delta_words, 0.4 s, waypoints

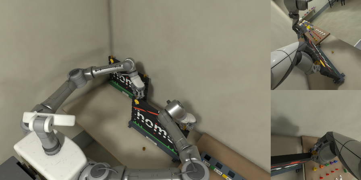R 336 940 705, 0 100 0, 98 0 21, 13, tips 16 35 134, 25 66 134, 7 62 135, -11 47 60. L 51 940 959, 1 100 1, -66 0 75, 12, tips 16 -35 134, 26 -63 135, 7 -64 134, -11 -46 60. Base. Camera 1270, 3 68 74, 100 -4 0

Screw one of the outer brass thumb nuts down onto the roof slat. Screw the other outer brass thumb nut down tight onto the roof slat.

R away 1 cw 13 tipright 1 open 3t500498500i500501500m500502500r500500500 L near 4 cw 15 open 2t500501499i500499500m499498500r500501500 B500500500
